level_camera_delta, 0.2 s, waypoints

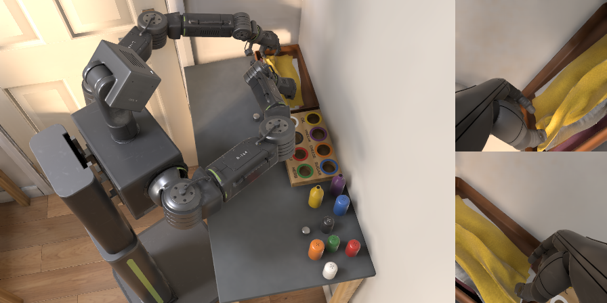R 119 1248 987, 1 99 13, 98 -4 21, 21, tips 13 16 104, 13 62 105, 5 37 62, -8 34 55, -18 33 50. L 79 1245 1174, 3 99 13, -98 5 -19, 17, tips 12 -19 105, 13 -59 105, 5 -37 62, -8 -34 56, -18 -33 50. Base. Camera 1311, -5 85 52, 100 6 0

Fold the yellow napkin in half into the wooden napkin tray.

R500500501500500499501t500498500i500500500m500500500r500500500l500500500 L501500500500500499501t500500500i500500500m500500500r500500500l500500500 B501500500
